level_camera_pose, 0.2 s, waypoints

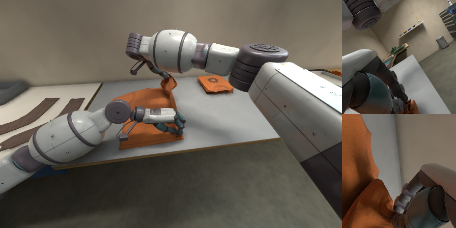R -23 295 674, 76 64 10, -29 19 94, 0, tips 23 53 151, 31 70 155, 7 66 152. L 31 392 322, 52 85 8, -84 53 -12, 0, tips 21 -54 151, 31 -65 154, 6 -67 154. Base. Head -8 42. Camera 1227, 0 67 74, 100 0 0
R494574419576564510471519594000t500500500i500500500m500500500 L508598331552585508416553488000t500500500i500500500m500500500 B500500500 E500500

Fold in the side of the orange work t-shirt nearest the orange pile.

R492574419576564510471519594000t502517493i498482493m500496498 L508598330t503481492i498514494m501507496
